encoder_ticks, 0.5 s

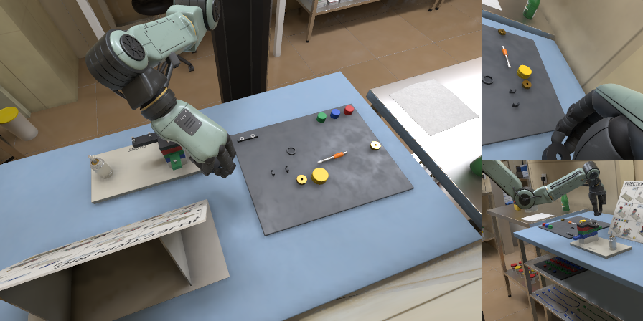R joints 2 30 81 36 -97 -65, 668 105 131, 1 0 -100, 31 95 1, 30, tips 19 29 149, 31 79 150, 8 78 150, -13 51 67. Torso joints 751. Base. Camera 936 246 600, -51 -14 -85, -20 98 -4
2069,2386,2974,2456,944,1308,30,19,29,149,31,79,150,8,78,150,-13,51,67,751,0,0,2048

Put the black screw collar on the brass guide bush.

2201,2438,2919,2482,869,1206,15,20,41,147,30,73,149,8,74,148,-13,52,67,751,0,0,2048
